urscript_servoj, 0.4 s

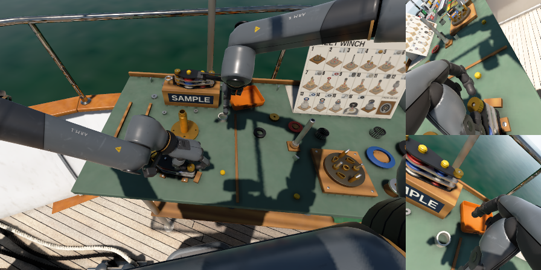R joints 104 66 -110 103 -113 61 -87, 581 -187 164, 0 0 -100, 91 -42 0, 71, tips 17 -13 122, 29 105 124, 6 44 75, -13 40 67. L joints 96 51 -122 127 52 -12 26, 392 -21 67, 2 1 -100, -1 100 1, 15, tips 17 -25 108, 26 -68 109, 6 -44 72, -13 -40 64. Torso joints 715. Base. Head -10 54. Camera 122 -13 610, 58 -10 -81, -17 -99 0
servoj([1.8079, 1.1483, -1.9168, 1.8049, -1.9774, 1.0674, -1.5184]) # right
rq_move(67) # right
set_thumb([0.017, -0.013, 0.122]) # right
set_index([0.029, 0.105, 0.124]) # right
set_middle([0.006, 0.044, 0.075]) # right
set_ring([-0.013, 0.040, 0.067]) # right
servoj([1.6824, 0.8983, -2.1333, 2.2183, 0.9152, -0.2030, 0.4503]) # left
rq_move(215) # left
set_thumb([0.017, -0.025, 0.108]) # left
set_index([0.026, -0.068, 0.109]) # left
set_middle([0.006, -0.044, 0.072]) # left
set_ring([-0.013, -0.040, 0.064]) # left
set_torso([0.715])
set_base([0.000, 0.000, 0.0000])
set_head([-0.1731, 0.9422])

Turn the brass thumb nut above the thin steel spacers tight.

servoj([1.8081, 1.1505, -1.9172, 1.8062, -1.9777, 1.0666, -1.5187]) # right
set_middle([0.006, 0.044, 0.076]) # right
servoj([1.2416, 0.9964, -1.8049, 2.3087, 0.4724, -0.6736, 0.9474]) # left
set_thumb([0.017, -0.024, 0.108]) # left
set_middle([0.006, -0.044, 0.074]) # left
set_ring([-0.013, -0.040, 0.066]) # left
set_base([0.000, 0.000, 0.0001])
